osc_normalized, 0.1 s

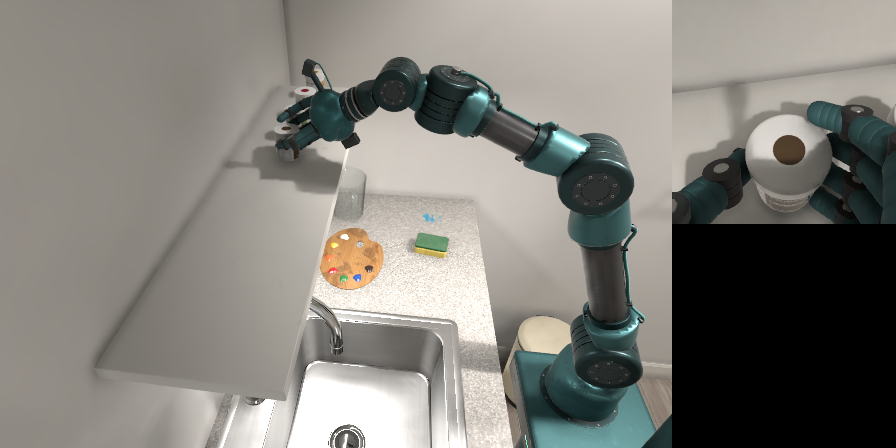R 719 -113 1409, 85 -14 -51, -16 -99 0, 40, tips 0 -27 143, 35 22 145, 12 33 147, -12 30 146, -35 25 145. Camera 498 655 1823, 13 -77 -63, -99 -15 -3

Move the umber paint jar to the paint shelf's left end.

[-0.022, 0.003, 0.043, 0.000, 0.000, 0.000, 0.60, 0.000, -0.016, 0.009, 0.000, 0.000, 0.000, 0.000, 0.006, 0.003, 0.000, 0.009, 0.003, 0.000, 0.010, 0.004]
